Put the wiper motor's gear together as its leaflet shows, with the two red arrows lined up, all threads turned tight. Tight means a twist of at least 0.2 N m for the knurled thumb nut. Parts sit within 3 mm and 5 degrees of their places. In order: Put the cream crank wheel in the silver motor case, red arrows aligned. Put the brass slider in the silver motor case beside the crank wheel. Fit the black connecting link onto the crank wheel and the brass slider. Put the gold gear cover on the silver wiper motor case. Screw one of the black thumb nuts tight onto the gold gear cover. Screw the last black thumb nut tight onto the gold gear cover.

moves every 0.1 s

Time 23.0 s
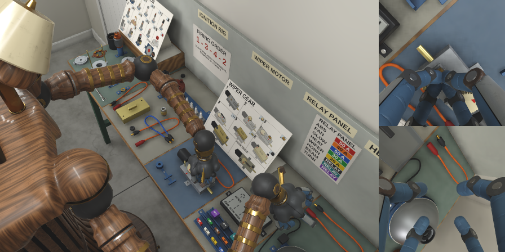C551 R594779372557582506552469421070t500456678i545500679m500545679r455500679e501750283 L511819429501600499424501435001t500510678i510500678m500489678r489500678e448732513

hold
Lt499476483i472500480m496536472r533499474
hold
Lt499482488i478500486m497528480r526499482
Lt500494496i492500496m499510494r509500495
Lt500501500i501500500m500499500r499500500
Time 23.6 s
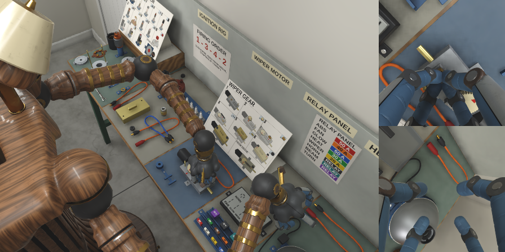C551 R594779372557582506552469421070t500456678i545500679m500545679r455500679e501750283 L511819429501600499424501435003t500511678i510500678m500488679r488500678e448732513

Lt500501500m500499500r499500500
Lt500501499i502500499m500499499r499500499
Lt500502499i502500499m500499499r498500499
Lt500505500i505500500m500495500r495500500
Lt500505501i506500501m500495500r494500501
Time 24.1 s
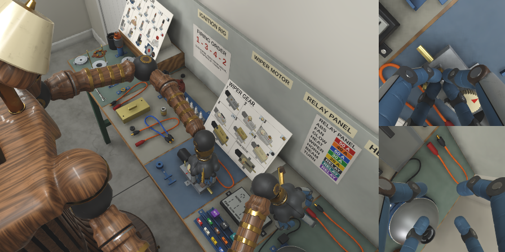C551 R594779372557582506552469421070t500456678i545500679m500545679r455500679e501750283 L511819429501600499424501435012t500516678i515500678m500484679r483500678e448732513

Li504500501r497500501
hold
Lt500503500i503500500m500497500r498500500
hold
hold
hold
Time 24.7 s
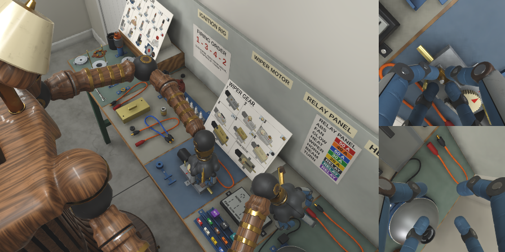C551 R594779372557582506552469421070t500456678i545500679m500545679r455500679e501750283 L511819429501600499424501435022t500520679i520500679m500479679r479500678e448732513

hold
hold
R502505507496495502500t500505500i495500500m500494500r505500500 L499490500
R506512515493490504500t500510500i489500500m500489500r511500500 L498479501e500494502
R513519526491486508500t500511500i488500500m500488500r512500500 L494472506500500499500
R517524535489482511500t500511500i488500500m500488500r512500500e536480536 L489470512500500497500
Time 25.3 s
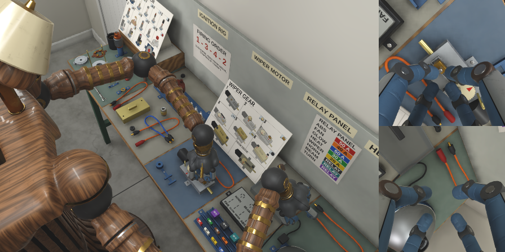C551 R599787381548588505568467435049t500466679i534500679m500534679r466500679e507747289 L510809431503600499424502435022t500520679i520500679m500479679r479500678e447729515

R519525541489480513500t500502499i496500498m500496498r504500498e539478545 L482473521500500491500
R520525542490481514500t500511495i482500492m500482492r518500492e537483552 L475480529500500486500
R520526541492482514500t500504500i496500500m500496500r504500500e534488558 L473486531500500483500
R519526539493482514500t500500502i500500502m500500502r500500502 L474489529501500482500
R517525534495483514500t500499503i503500504m500504504r497500504 L476492526501500484500
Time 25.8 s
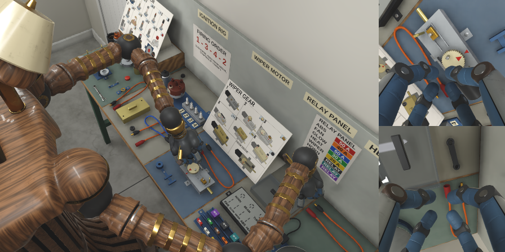C551 R610802403520598502593482469034t500472678i526500678m500526678r474500678e527737317 L498800446532595500428524435022t500520679i520500679m500479679r479500678e430723536

R516525531496484512500t500506497i490500496m500490496r510500496 L478495524501500486500
R515525527497484510500t500502500i500500501m500500501r500500501 L478495524502500488500
R512526523498485509500i502500501m500502501r498500501 L475494528502499491500e463502524
R509527520498487507500 L473495532503499493500e460501524
R505524514499491504500 L471495536504499499500e462492522
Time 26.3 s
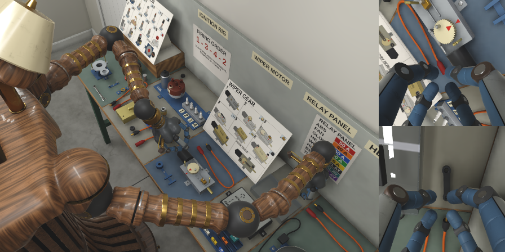C551 R617817417500600500600500497031t500474679i525500678m500525678r475500678e534737349 L486797462549587504434539436022t500520679i520500679m500479679r479500678e409723551

R501520506 L468495540504499506500
R500513499 L467494542504499510500
R499505498 L467494542503499511500
L467495543502499511500
L466497544502499510500
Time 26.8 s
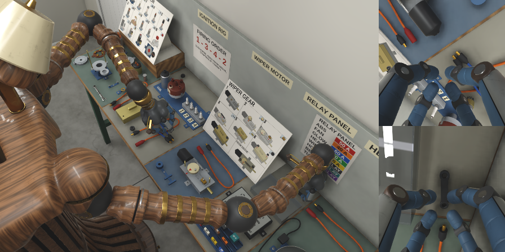C551 R617822417500600500600500498032t500474679i525500679m500525679r475500679e533740354 L468795486534594509429532437022t500520679i520500679m500479679r479500678e387710562

L466498544502499509500e457481509
L466498544502499509500e455483508
L468498542502499508500e458483505
L470498540502499506500e458485503
L475499532501499504500
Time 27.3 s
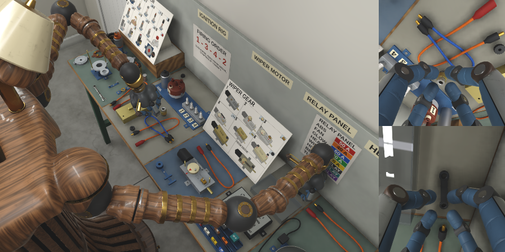C551 R617822417500600500600500498032t500474679i525500679m500525679r475500679e533740354 L452794508522597513426525437022t500520679i520500679m500479679r479500678e360700566

L482499522501499502500
L490499512
hold
hold
hold
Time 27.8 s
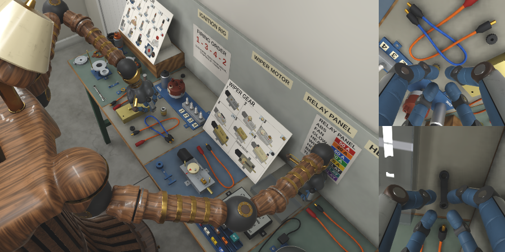C551 R617822417500600500600500498032t500474679i525500679m500525679r475500679e533740354 L447794514520597513426524437022t500520679i520500679m500479679r479500678e353698565

hold
R499504500
R500509501
R500510502
R499510501499500500500 L499500500
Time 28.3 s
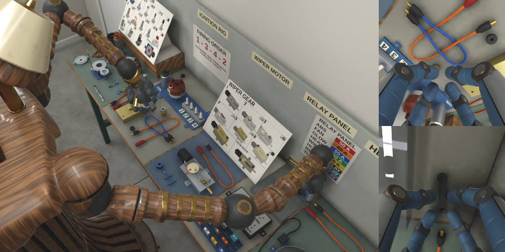C551 R618826418500600500600500498032t500474679i525500679m500525679r475500679e533741356 L447794514520597514427524436022t500520679i520500679m500479679r479500678e353698565

R499509500
R499507499
R498503500
hold
hold
R499499499t500502500i498500500m500498500r502500500
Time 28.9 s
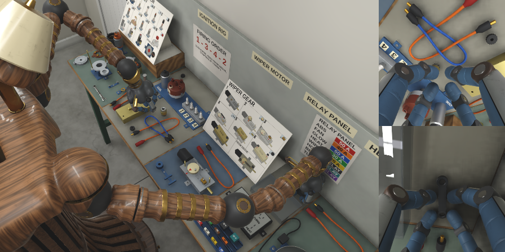C551 R618829418500600500600500498032t500474679i525500679m500525679r475500679e533742358 L447794514520597514427524437022t500520679i520500679m500479679r479500678e353698565

R499500499t500504500i496500500m500496500r504500500
Rt500504500i496500500m500496500r504500500
Rt500504500i496500500m500495500r505500500
Rt500504500i496500500m500495500r505500500
Rt500504500i496500500m500495500r505500500
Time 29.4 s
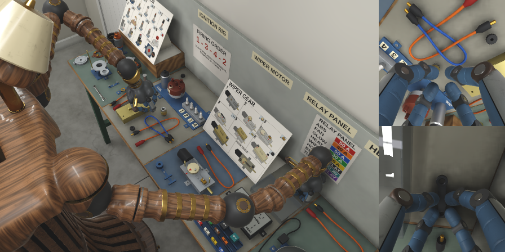C551 R618829418500600500600500498019t500481679i520500679m500519679r481500679e533742358 L447794514520597514427524437022t500520679i520500679m500479679r479500678e353698565

Rt500504500i495500500m500495500r505500500
Rt500499500i501500500m499495500r506501500
Rt500501499i498500499m499498499r502501499
Rt500504497i493499496m499494496r506501496
Rt500506497i491500496m499492495r507501495
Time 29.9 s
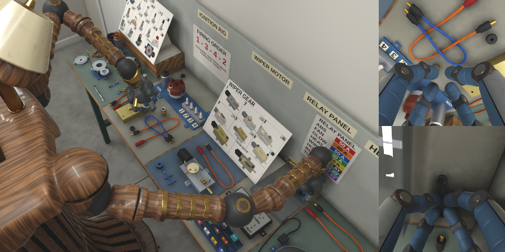C551 R618829418500600499600500498012t500484677i516501678m501516678r484499678e533742359 L447794514520597514427524437022t500520679i520500679m500479679r479500678e353698565

Rm499493496
Rt500503499
hold
hold
R498492500
R497481500e503490499
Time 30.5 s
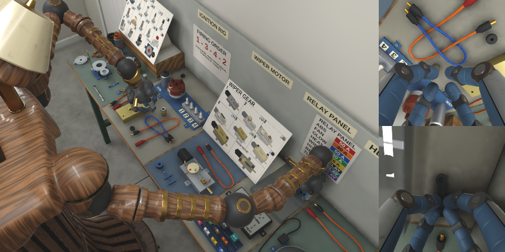C551 R618828418500600499600500498010t500485677i515502678m502515678r485498678e533742358 L447794514520597514427524436022t500520679i520500679m500479679r479500678e353698565

R495467500e504484493
R491457499e503483487
R483453501501501498500e503483476
R476455502502502496500
R474462502503502493500
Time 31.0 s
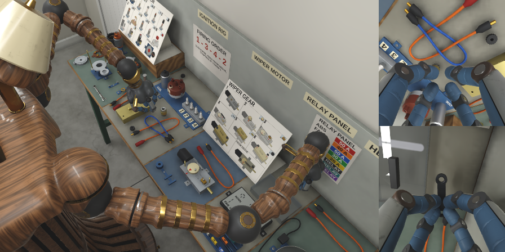C551 R610804419506600501600494497010t500485677i515502678m502515678r485498678e534734343 L447794514520597513427524437022t500520679i520500679m500479679r479500678e353698565

R473473502504501491500
R472479503505501489500
R469482503507501487500
R466485503507501485500e487510463
R465488503508501485500e486511466
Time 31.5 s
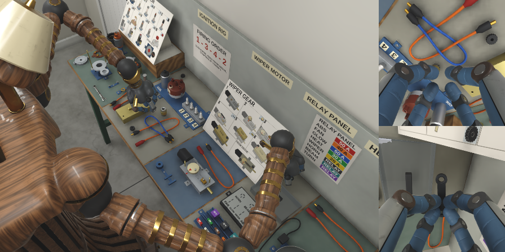C551 R594794421532594511595469492010t500485677i515502678m502515678r485498678e528737320 L447794514520597513426524437022t500520679i520500679m500479679r479500678e353698565

R463489504509501485500e484516469
R456492505509501486500e482522472
R450493506509501488500e483522479
R446496506507501494500e487519488
R445499507505501500500e491518495
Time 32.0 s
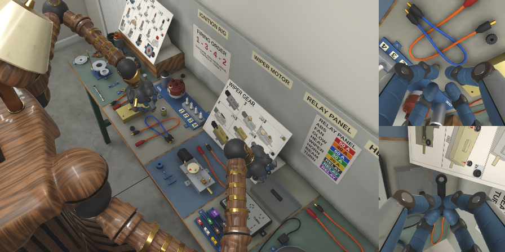C551 R569790425551583524586452484010t500485677i515502678m502515678r485498678e519747306 L447794514520597514427524437022t500520679i520500679m500479679r479500678e353698565

R445503508503500503500e495516502
R446505507502500506500e497513506
R448507507499501510500e503510513
R451509507496501514500e508507521
R458509506494501516500e510504525
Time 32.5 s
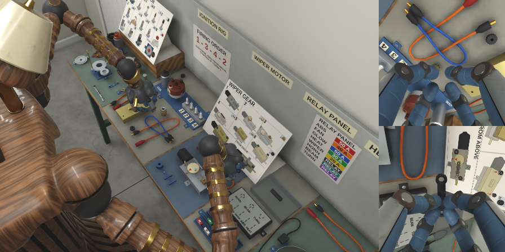C551 R540794429537590524592466482010t500485677i515502678m502515678r485498678e518754310 L447794514520597514427524436022t500520679i520500679m500479679r479500678e353698565

R466508506492501517500e513498528
R469508505490500518500e515493530
R469510505489500518500e518482529
R465513506489502517500e520474529
R460517507489502515500e517480531
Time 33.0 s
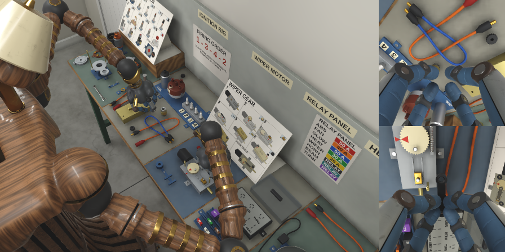C551 R520801432508600506598493483010t500485677i515502678m502515678r485498678e526747324 L447794514520597514427524436022t500520679i520500679m500479679r479500678e353698565

R461521506492502511500e508498526
R465525504496502506500e500512518
R478524502t500502499i497498498m498496498r505502498
R492520500500500501500t500501499m498497498r504502498
R498511499m498496498
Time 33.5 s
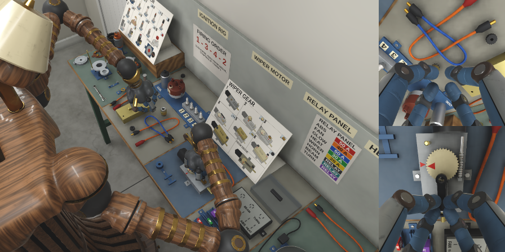C551 R508813434500600500598500481011t500485677i515502677m502515678r485498678e527751332 L447794514520597514427524437022t500520679i520500679m500479679r479500678e353698565

R500503499
Rt500502499i496498498r505502497
Rm498495498
hold
hold
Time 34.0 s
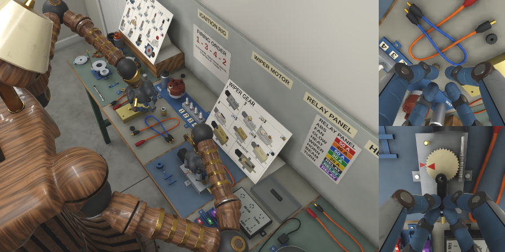C551 R508813434500600500598500482010t500485677i515501677m502514678r485498678e526752331 L447794515520597513427524436022t500520679i520500679m500479679r479500678e353698565

Rt500503499m498495497
R500500499i495499498r506502497
hold
hold
hold
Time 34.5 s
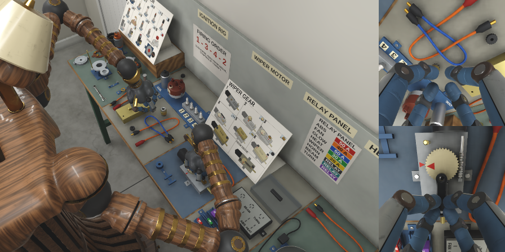C551 R508814434500600500598500482010t500485678i515502678m502514678r485497678e526752331 L447794515520597513427524436022t500520679i520500679m500479679r479500678e353698565

R501501498502500501500
R502503497503499501500
R501505497
R499507499
R499508500
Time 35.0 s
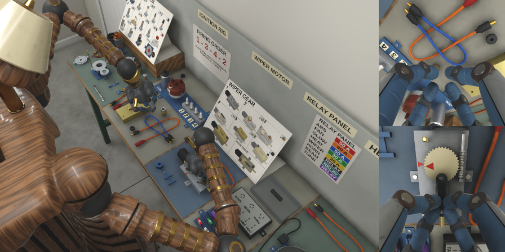C551 R509816433499600503598502482010t500485678i515502678m502514677r485497678e525754328 L447794514520597514427524436022t500520679i520500679m500479679r479500678e353698565

R499507499
R499504499
hold
R500501498
hold
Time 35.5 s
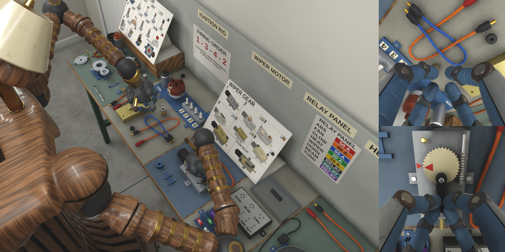C551 R509818433499600503598501483009t500485677i515502678m503514677r486497677e524755328 L447794515520597513427524436022t500520679i520500679m500479679r479500678e353698565

hold
R500499498t500502499
Rt500500499i498498498m497498498r502503498
Rt500494501i505498500m497506501r494503501
Rt500491502i509499501m497510502r490503502
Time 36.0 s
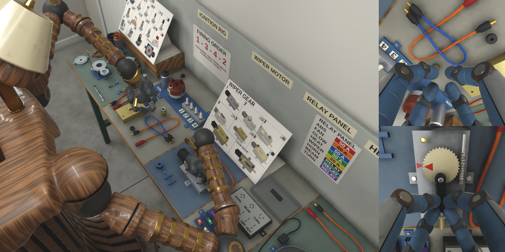C551 R509818433499600502598501483014t500482678i517500677m503515677r483499678e524755328 L447794515520597513427524436022t500520679i520500679m500479679r479500678e353698565

Rt500491502i509499502m497511502r489502502
Ri506500501m496510502
Rt500499500m496507501r497500500
R499499499m496505501
hold
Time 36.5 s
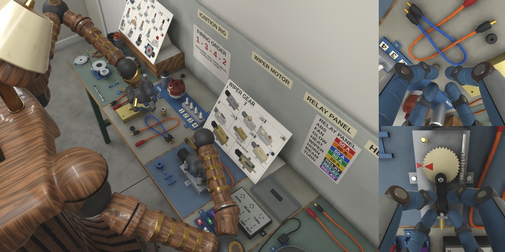C551 R509818433499600502598501483032t500475679i525500679m502526679r475500679e524755328 L447794515520597513427524436022t500520679i520500679m500479679r479500678e353698565

Rm495503501
hold
Rm495502501
R500498498 Lt500503500i503500500m500497500r497500500
R500491498m495501501 L497501501499497500500t500508500i508500500m500492500r492500500
R500482496e505489499 L493503505498493500500
R502473490501500499500m495499500e504485493 L487505511497489501500
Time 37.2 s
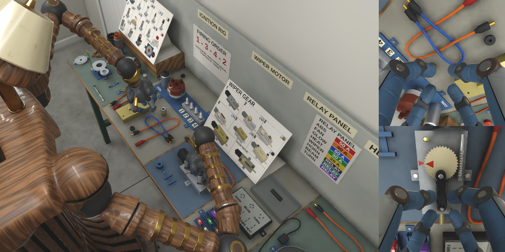C551 R509813433499600503599501483032t500475679i525500679m501527680r475500679e525753328 L445795517518597513431522431036t500528679i527500678m500473678r473500678e351699565

R504467481501501497500e502482484 L481505516495486502500
R508469469501501495500m498499500e498481470 L477506520494484503500
R511474459502500493500m502499500e491482459 L475507522494484504500i501500500
R514480454502500493500m503499499 L475508524494484504500
R515484453501500495500 L474509525494483505500
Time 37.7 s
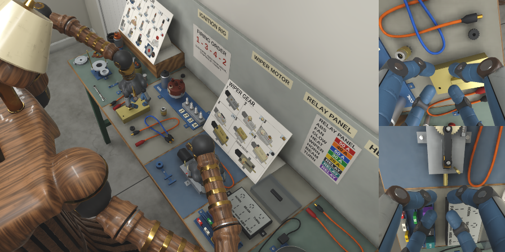C551 R516798413510599506598491482030t500475679i525500679m499525679r475500679e521743308 L432800529509599505455509411038t500528679i529500679m500471679r471500679e334702564

R515488452499500496500 L474512525495483505500
R515490452m501500500e476485456 L476514523496483505500
R515492452498501498500e473486456 L479518519497484505500
R515494451e469488458 L484521515497486504500
R515495451498500499500e468488461 L491521508499492502500
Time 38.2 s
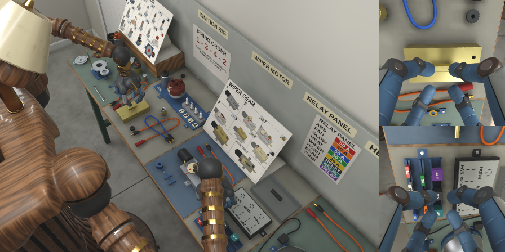C551 R523794388514599505597487482030t500475679i525500679m500525679r475500679e505737282 L421808539501600499481499402038t500528679i529500679m500471679r471500679e324706562

R515496451497500498500e467489463 L496518502
R515497451497501497500e466490467 L499510500
R515498451498501496500e463491469 L499502500500500500500
R514500454498500495500e463492472
R512501458497500495500
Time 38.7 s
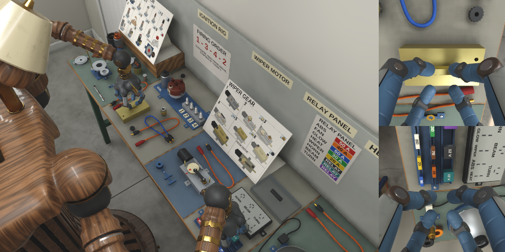C551 R533793359521598501596479482030t500475679i525500679m500525679r475500679e483732262 L420813540500600499483499401038t500528679i529500679m500471679r471500679e324710562

R509502468498500496500
R506502480499500497500
R503501491
R500500497
hold
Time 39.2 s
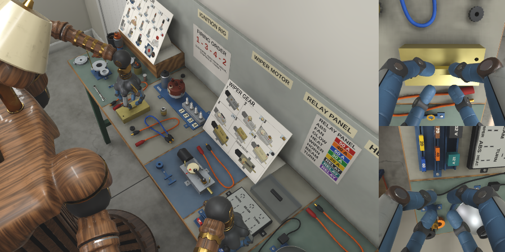C551 R535794351524597499596476483030t500475679i525500679m500525679r475500679e474731257 L420813540500600499483499401038t500528679i529500679m500471679r471500679e324710562

hold
hold
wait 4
L499505499
L499510499501500500500
L499511499
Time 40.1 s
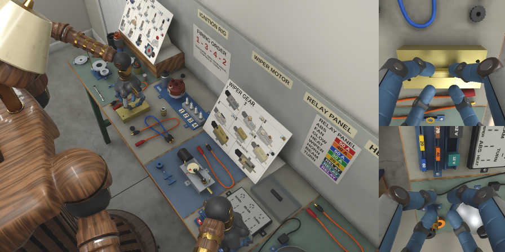C551 R535794351524597499596476483030t500475679i525500679m500525679r475500679e474731257 L420816540500600500483500401038t500528679i529500679m500471679r471500679e324711562

L499510499
L499509499
L500508500
hold
L499501500
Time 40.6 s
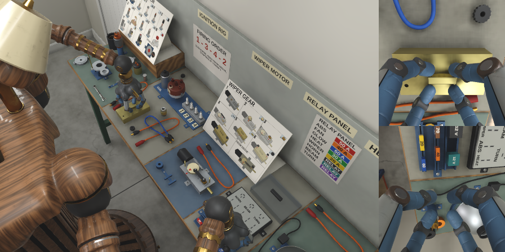C551 R535794351524597499596476483030t500475679i525500679m500525679r475500679e474731257 L420820540500600500483500401038t500528679i529500679m500471679r471500679e325714562

Lt500497500i498500500m500502500r502500500
Lt500495500i496500500m500504500r504500500
L499500499t500495500i496500500m500504500r504500500
Lt500495500i495500500m500505500r504500500
Lt500495500i495500500m500505500r505500500
Lt500500499i495500500m500505500
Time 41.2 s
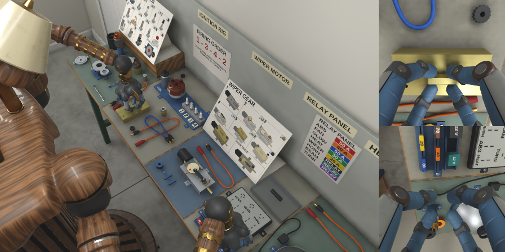C551 R535794351524597499596476483030t500475679i525500679m500525679r475500679e474731257 L420821540500600500483500401025t500522679i523500679m500477679r477500679e325714562

Lt500501500i495500500m500501500r500499500
Lt500496499i497500498m500504498r504500498
Lt500490496i489500494m500512494r512500494
Lt500485493i481499489m501520489r520501489
Lt500485492i480499488m502521488r521501488
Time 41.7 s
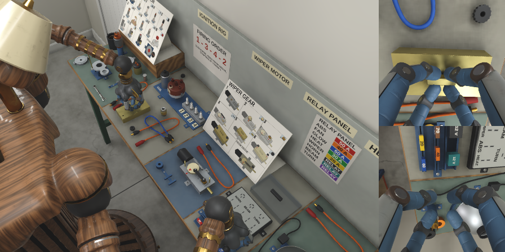C551 R535794351524597499596476483030t500475679i525500679m500525679r475500679e474731257 L420821540500600500483500401016t500518678i517503677m497482677r481497677e325714562

R499499500 Li483497490r519504489
Li485494491m504517490r517506490
Li486492492m505517490r516508491
hold
Li486491492r517509490
hold
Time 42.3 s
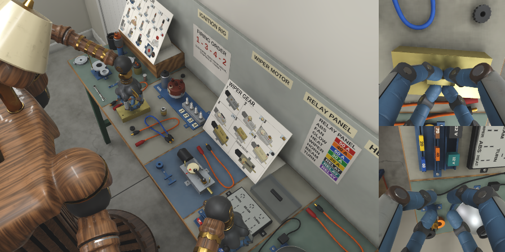C551 R535794351524597499596476483030t500475679i525500679m500525679r475500679e474731257 L420821540500600500483500401015t500517678i516504676m497483677r483495677e325714562

L499494500i486490492m506517490r517511490
L500486499
L503476495500496500500e501491501
L508466489501491500500t500487492i487489492m507517490r517512490
L515463480501487499500
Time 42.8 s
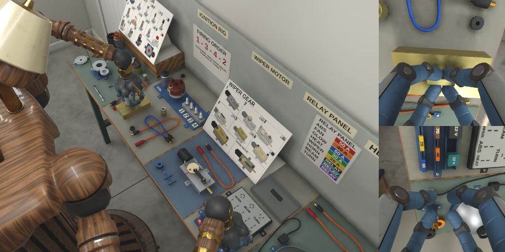C551 R535794351524597499596476483030t500475679i525500679m500525679r475500679e474731257 L423809536500600501492501400015t500517678i516503676m497483677r482496677e326709563

L523466472502483497500i487488492r517513490
R499500500 L528471466503480495500
L530476462504481493500i487487492m508517490r517514490e534502507
L531481460503482492500
L531484460502482491500i487486492m509517490r517515490
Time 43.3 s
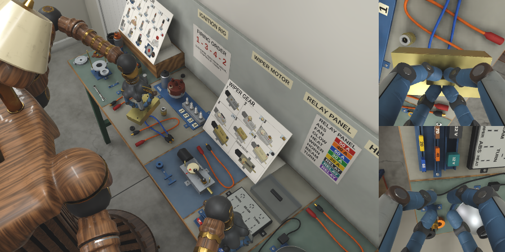C551 R535794352524597499596476483030t500475679i525500679m500525679r475500679e474731257 L440795517511599508528505404015t500517678i516503676m497483677r482496677e343707566

L532487460500483490500
L532489459498483490500
L533490459497483491500
L533492460496484491500e548520496
L533494459495485490500m510517489r517515489e546525493
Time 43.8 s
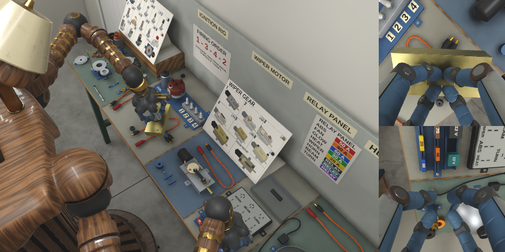C551 R535794351524597499596476483030t500475679i525500679m500525679r475500679e474731257 L459790494525596510557494418015t500517678i516503676m497483677r482496677e370715565

L532495459494485489500
L532496460493485488500
L532497460492485488500
L532498459491485490500t499486492m511517490
L533499459490485494500
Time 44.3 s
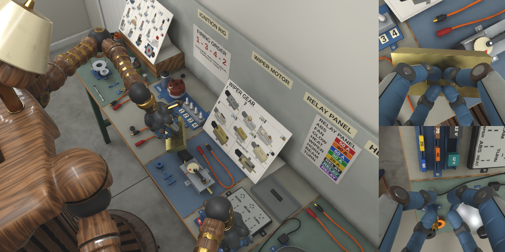C551 R535794351524597499596476483030t500475679i525500679m500525679r475500679e474731257 L479789470540592505575471441015t500517678i516503676m497483677r482496677e395729557

L534500461490485501500
L534502462490485510500t499486491m512517489
L534503463491484517500
L532504464493483520500e562488457
L530506465496482519500e557482456
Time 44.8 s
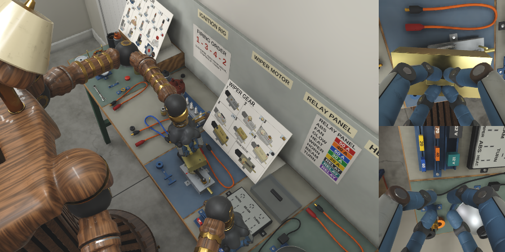C551 R535794351524597499596476483030t500475679i525500679m500525679r475500679e474731257 L496792451516599500594485469015t500517677i516503676m498482677r482496677e426732537

L527510468498482514500
L521515473498484508500
L511517486499491502500t499486491m513517489
L502515497
L498508502
